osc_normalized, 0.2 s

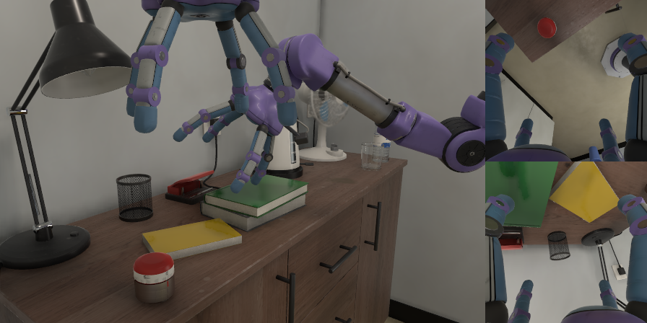R 730 -337 164, 61 -3 -79, 72 43 54, 195, tips 0 -110 179, 109 0 179, 0 110 179, -109 0 179. L 737 -15 301, 0 0 -100, -44 -90 0, 195, tips 0 110 179, 110 0 179, 0 -110 179, -110 0 179. Camera 695 457 343, -1 -97 -23, -100 1 0

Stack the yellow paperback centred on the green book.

[0.094, 0.168, -0.081, 0.015, 0.268, 0.020, -1.00, 0.000, 0.000, 0.000, 0.000, 0.000, 0.000, 0.000, 0.000, 0.000, 0.000, 0.000, 0.000, 0.000, 0.000, 0.000, 0.000, 0.000, 0.000, -1.00, 0.000, 0.000, 0.000, 0.000, 0.000, 0.000, 0.000, 0.000, 0.000, 0.000, 0.000, 0.000]
